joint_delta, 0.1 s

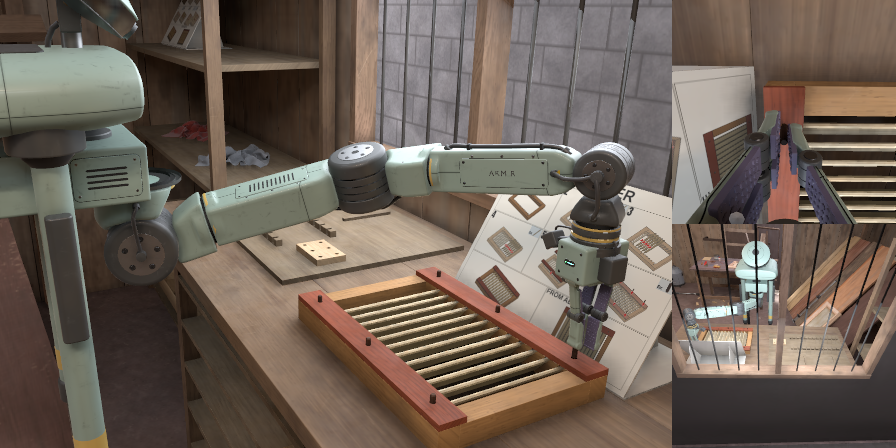R joints 14 106 95 46 -105 -97 29, 761 -408 89, 0 0 -100, -100 0 0, 7. Torso joints 615. Base. Camera 56 -994 541, 43 84 -32, 89 -46 1

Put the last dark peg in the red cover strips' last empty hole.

R494490499514506510494493 B500500500
